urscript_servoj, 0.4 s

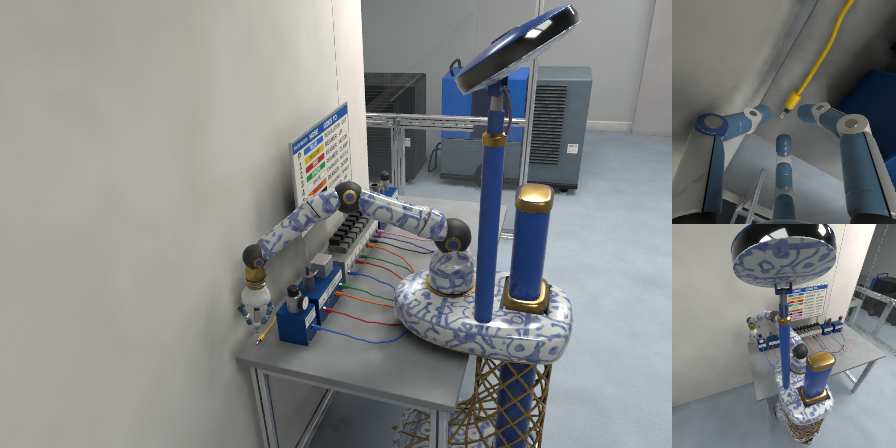R joints -14 60 29 65 -35 56 -134, 617 280 891, 13 0 -99, -99 -2 -13, 33, tips 0 -24 146, 21 12 147, -21 12 147. Torso joints 570. Base. Camera -193 1460 1928, 36 -82 -45, -93 -36 -7
servoj([-0.2360, 1.0500, 0.4978, 1.1406, -0.6042, 0.9736, -2.3446])
rq_move(196)
set_thumb([0.000, -0.024, 0.146])
set_index([0.021, 0.012, 0.147])
set_middle([-0.021, 0.012, 0.147])
set_torso([0.570])
set_base([0.000, 0.000, 0.0000])

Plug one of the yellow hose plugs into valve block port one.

servoj([-0.2393, 1.0705, 0.4885, 1.1464, -0.6128, 0.9428, -2.3353])
set_thumb([0.000, -0.025, 0.147])
set_index([0.022, 0.012, 0.146])
